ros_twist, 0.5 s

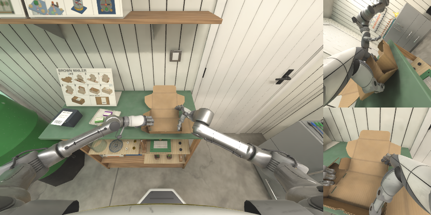R 579 -95 80, -1 55 -84, 100 -6 -5, 104, tips 6 -38 115, 25 139 115, 7 140 115, -11 141 111. L 557 96 49, 41 -40 -82, 2 91 -42, 52, tips 13 -15 134, 25 -84 135, 6 -82 135, -11 -78 131. Base. Head 0 48. Camera 135 0 695, 67 0 -74, 0 -100 0

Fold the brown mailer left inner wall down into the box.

right_twist: {linear: {x: -0.029, y: -0.001, z: -0.023}, angular: {x: -0.02, y: -0.24, z: 0.00}}
right_gripper: {position: 0.104}
right_thumb: {thumb_x: 0.000, thumb_y: 0.000, thumb_z: 0.000}
right_index: {index_x: 0.000, index_y: 0.000, index_z: 0.000}
right_middle: {middle_x: 0.000, middle_y: 0.000, middle_z: 0.000}
right_ring: {ring_x: 0.000, ring_y: 0.000, ring_z: 0.000}
left_twist: {linear: {x: 0.000, y: 0.000, z: 0.000}, angular: {x: 0.00, y: 0.00, z: 0.00}}
left_gripper: {position: 0.049}
left_thumb: {thumb_x: 0.000, thumb_y: 0.000, thumb_z: 0.000}
left_index: {index_x: 0.000, index_y: 0.000, index_z: 0.000}
left_middle: {middle_x: 0.000, middle_y: 0.000, middle_z: 0.000}
left_ring: {ring_x: 0.000, ring_y: 0.000, ring_z: 0.000}
cmd_vel: {linear: {x: 0.000, y: 0.000}, angular: {z: 0.000}}
head: {pan: 0.00, tilt: 0.00}
